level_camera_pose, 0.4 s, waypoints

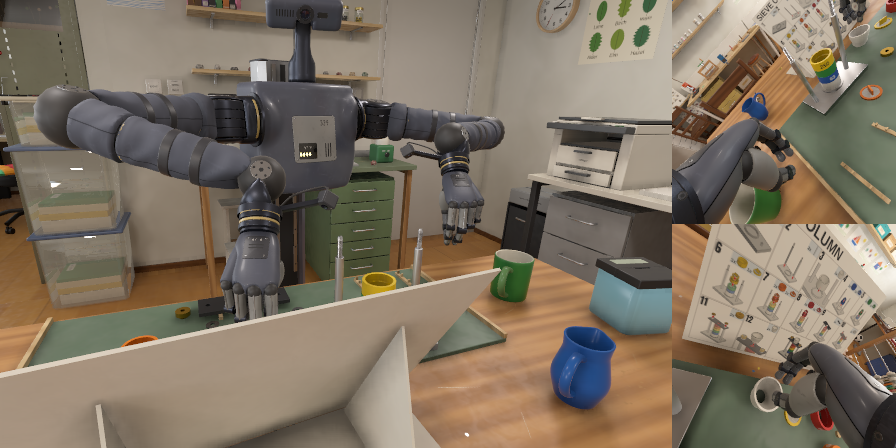R -91 312 471, 0 100 0, 4 0 -100, 15, tips 15 32 125, 24 62 125, 6 62 126, -10 40 66, -22 40 59. L 249 271 765, 0 100 0, -4 0 100, 11, tips 15 -34 124, 24 -60 126, 6 -60 126, -10 -40 66, -21 -39 59. Base. Camera 411, 1 31 95, 100 -2 0
R477578368500600500504500400015t500500500i500500500m500500500r500500500l500500500 L562568441500600500496500600011t500500500i500500500m500500500r500500500l500500500 B500500500

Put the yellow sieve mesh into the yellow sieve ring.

R454589366500600500489500401016
